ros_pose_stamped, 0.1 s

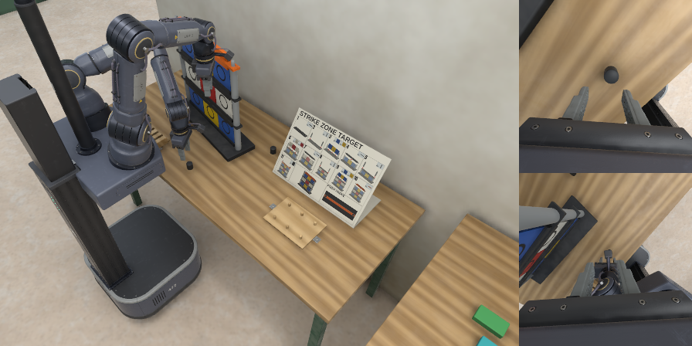R 377 -220 405, 0 0 -100, -76 -65 0, 34. L 291 -118 79, 0 1 -100, -84 -54 0, 50. Base. Camera -329 -1174 1227, 48 48 -73, 70 -71 -1
right_pose: {position: {x: 0.3769, y: -0.2198, z: 0.4053}, orientation: {x: 0.907, y: -0.421, z: 0.000, w: 0.000}}
right_gripper: {position: 0.0338}
left_pose: {position: {x: 0.2911, y: -0.1180, z: 0.0794}, orientation: {x: -0.877, y: 0.480, z: 0.001, w: 0.003}}
left_gripper: {position: 0.0502}
base: {forward: 0.0000, left: 0.0000, turn_left: 0.000}

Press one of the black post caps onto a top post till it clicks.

right_pose: {position: {x: 0.3613, y: -0.2696, z: 0.3765}, orientation: {x: 0.945, y: -0.328, z: -0.002, w: 0.004}}
left_pose: {position: {x: 0.2895, y: -0.1351, z: 0.0737}, orientation: {x: -0.867, y: 0.499, z: -0.003, w: 0.002}}
base: {forward: 0.0001, left: -0.0002, turn_left: 0.000}
